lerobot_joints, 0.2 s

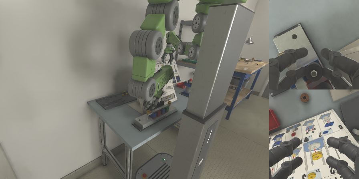R joints 30 -2 81 32 121 146 21, 481 -433 284, 0 0 -100, 35 94 0, 42, tips 19 -29 147, 18 29 147, -18 28 147, -18 -28 147. L joints -72 -50 35 111 104 144 -21, 186 123 104, 21 35 -91, 86 -51 0, 20, tips 19 18 146, 18 -18 146, -18 -19 147, -18 19 147. Torso joints 832. Base. Camera -329 687 551, 69 -60 -40, -64 -77 4
{"right_j1.pos": 30.4, "right_j2.pos": -1.6, "right_j3.pos": 81.2, "right_j4.pos": 32.4, "right_j5.pos": 121.2, "right_j6.pos": 146.3, "right_j7.pos": 21.3, "right_grip.pos": 33, "right_thumb_x.pos": 18.8, "right_thumb_y.pos": -29.2, "right_thumb_z.pos": 146.8, "right_index_x.pos": 18.4, "right_index_y.pos": 28.8, "right_index_z.pos": 146.7, "right_middle_x.pos": -18.4, "right_middle_y.pos": 28.4, "right_middle_z.pos": 146.5, "right_ring_x.pos": -18.4, "right_ring_y.pos": -28.5, "right_ring_z.pos": 147.0, "left_j1.pos": -71.7, "left_j2.pos": -50.2, "left_j3.pos": 35.4, "left_j4.pos": 110.8, "left_j5.pos": 103.6, "left_j6.pos": 144.4, "left_j7.pos": -20.7, "left_grip.pos": 16, "left_thumb_x.pos": 18.6, "left_thumb_y.pos": 17.7, "left_thumb_z.pos": 146.3, "left_index_x.pos": 18.4, "left_index_y.pos": -18.1, "left_index_z.pos": 146.4, "left_middle_x.pos": -18.4, "left_middle_y.pos": -19.4, "left_middle_z.pos": 146.8, "left_ring_x.pos": -18.4, "left_ring_y.pos": 19.4, "left_ring_z.pos": 146.7, "t1.pos": 831.7, "forward.pos": 0.0, "left.pos": 0.0, "turn_left.pos": 0.0}

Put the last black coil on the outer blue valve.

{"right_j1.pos": 30.5, "right_j2.pos": -1.6, "right_j3.pos": 81.3, "right_j4.pos": 32.4, "right_j5.pos": 121.2, "right_j6.pos": 146.4, "right_j7.pos": 21.2, "right_grip.pos": 33, "right_thumb_x.pos": 18.8, "right_thumb_y.pos": -29.2, "right_thumb_z.pos": 146.8, "right_index_x.pos": 18.4, "right_index_y.pos": 28.3, "right_index_z.pos": 146.6, "right_middle_x.pos": -18.4, "right_middle_y.pos": 28.5, "right_middle_z.pos": 146.3, "right_ring_x.pos": -18.4, "right_ring_y.pos": -28.4, "right_ring_z.pos": 147.1, "left_j1.pos": -71.5, "left_j2.pos": -50.2, "left_j3.pos": 35.4, "left_j4.pos": 110.7, "left_j5.pos": 103.6, "left_j6.pos": 144.5, "left_j7.pos": -20.6, "left_grip.pos": 29, "left_thumb_x.pos": 18.6, "left_thumb_y.pos": 27.4, "left_thumb_z.pos": 146.3, "left_index_x.pos": 18.4, "left_index_y.pos": -27.7, "left_index_z.pos": 146.4, "left_middle_x.pos": -18.4, "left_middle_y.pos": -11.9, "left_middle_z.pos": 141.3, "left_ring_x.pos": -18.4, "left_ring_y.pos": 11.4, "left_ring_z.pos": 141.2, "t1.pos": 831.6, "forward.pos": 0.0, "left.pos": 0.0, "turn_left.pos": 0.0}
